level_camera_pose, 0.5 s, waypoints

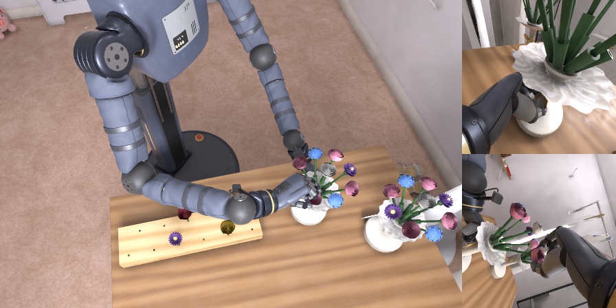R 211 822 342, 76 64 -9, 52 -51 69, 17, tips 14 25 124, 15 68 125, 7 45 63, -10 43 56, -22 42 51. L 261 1053 418, -20 64 -74, -96 0 26, 9, tips 14 -28 124, 16 -60 125, 7 -46 62, -10 -43 56, -22 -42 51. Base. Camera 1095, -1 86 50, 100 1 0
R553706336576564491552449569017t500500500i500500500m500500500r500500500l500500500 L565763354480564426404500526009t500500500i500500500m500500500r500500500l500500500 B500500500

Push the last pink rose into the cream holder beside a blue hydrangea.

R554710338576565491552449569002t504519495i503482495l501499501 L565763354480564426404500526000t505480493i503519493l501501501
